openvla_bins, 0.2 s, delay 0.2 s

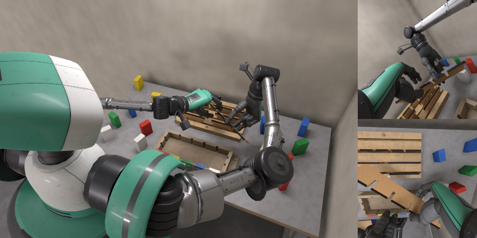R 194 19 955, -70 68 20, 57 37 74, 45, tips 15 16 124, 24 76 126, 6 76 125, -10 43 56, -22 42 51. L 129 -28 943, 55 38 74, -68 72 13, 20, tips 15 -29 124, 23 -65 125, 6 -64 125, -10 -40 66, -22 -39 60. Base. Camera 882, -8 -68 -73

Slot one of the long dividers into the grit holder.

128 128 128 128 128 128 80 128 128 128 128 128 128 128 128 128 128 128 128 128 128 128 128 128 128 128 128 128 54 128 128 128 128 128 128 128 128 128 128 128 128 128 128 128 128 128 128
